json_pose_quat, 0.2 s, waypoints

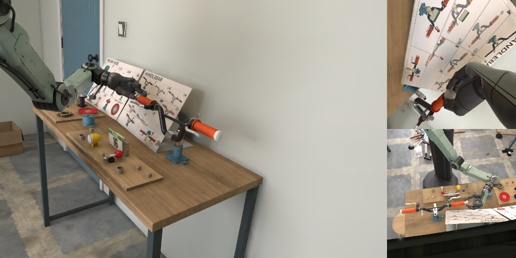R 413 504 193, 54 -83 -11, 82 55 -17, 24, tips 21 32 148, 30 76 150, 8 76 149, -13 52 67. Base. Camera 457 -722 498, 16 93 -33, 98 -13 11
{"arm": {"position": [0.413, 0.504, 0.193], "rotation": [0.557, 0.299, 0.683, -0.366], "gripper": 0.024, "thumb": [0.021, 0.032, 0.148], "index": [0.030, 0.076, 0.150], "middle": [0.008, 0.076, 0.149], "ring": [-0.013, 0.052, 0.067]}, "base": [0.000, 0.000, 0.000]}

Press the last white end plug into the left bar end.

{"arm": {"position": [0.418, 0.498, 0.193], "rotation": [0.557, 0.299, 0.682, -0.367], "gripper": 0.009, "thumb": [0.024, 0.065, 0.137], "index": [0.028, 0.058, 0.144], "middle": [0.007, 0.061, 0.143], "ring": [-0.013, 0.051, 0.068]}}
